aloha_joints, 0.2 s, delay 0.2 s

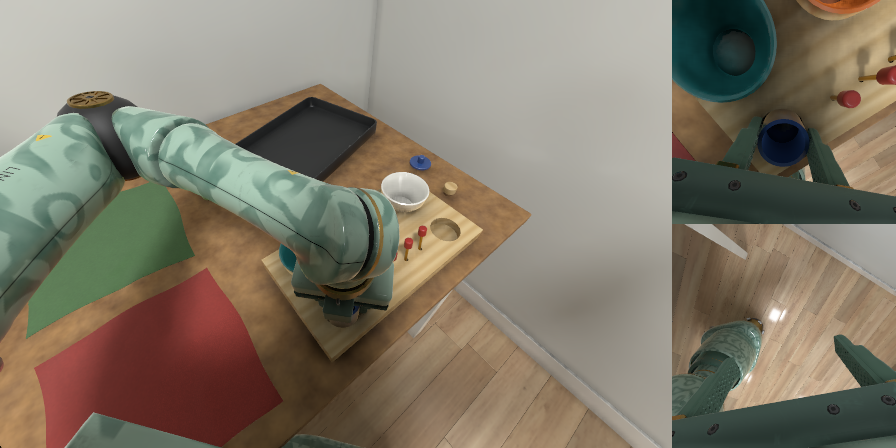R joints 39 142 -28 118 162 -92 25, 311 -477 266, 0 0 -100, 0 -100 0, 110. L joints 98 19 -92 130 113 -114 151, 358 36 51, 14 0 -99, 3 -100 0, 50. Torso joints 215. Base. Head 11 51. Camera 195 15 442, 61 12 -78, 20 -98 0
[1.707, 0.329, -1.613, 2.273, 1.977, -1.994, 2.635, 0.45, 0.683, 2.482, -0.484, 2.052, 2.833, -1.606, 0.434, 1.00, 0.215, 0.000, 0.000, 0.000, 0.199, 0.899]

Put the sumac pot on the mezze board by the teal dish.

[1.707, 0.332, -1.613, 2.273, 1.978, -1.992, 2.633, 0.58, 0.683, 2.482, -0.484, 2.052, 2.834, -1.607, 0.434, 1.00, 0.215, 0.000, 0.000, 0.000, 0.199, 0.899]
